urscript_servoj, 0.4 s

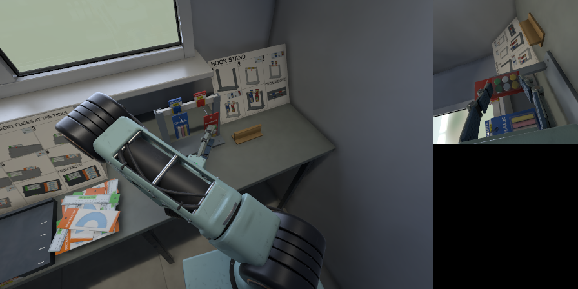R joints -45 67 -9 130 -106 89 111, 493 4 157, 84 -55 5, 7 2 -100, 68. Torso joints 422. Base. Camera -6 115 733, 61 -17 -77, -26 -96 0
servoj([-0.7914, 1.1750, -0.1614, 2.2668, -1.8508, 1.5554, 1.9442])
rq_move(130)
set_torso([0.422])
set_base([0.000, 0.000, 0.0000])

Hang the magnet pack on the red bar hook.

servoj([-0.7864, 1.1741, -0.1646, 2.2376, -1.8501, 1.5444, 1.9150])
rq_move(135)
set_base([0.000, 0.000, -0.0001])
